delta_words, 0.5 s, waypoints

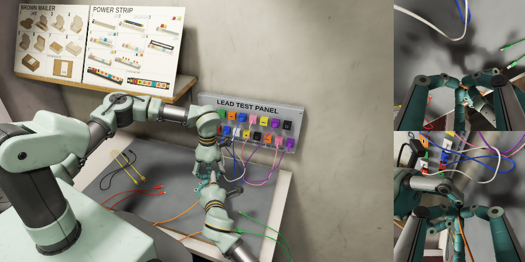R 9 684 697, -6 17 98, -16 97 -18, 5, tips 0 -11 132, 9 5 133, -9 5 133. L 7 689 715, 0 100 -9, 88 -4 -48, 8, tips 0 13 132, 8 -4 129, -12 -6 132. Base. Camera 799, -3 56 83, 100 6 0

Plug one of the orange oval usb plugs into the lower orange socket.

R right 0 close 5t500511492i485491486m515491487 L right 0 open 10t500504500i505497500m496497500 B500500500
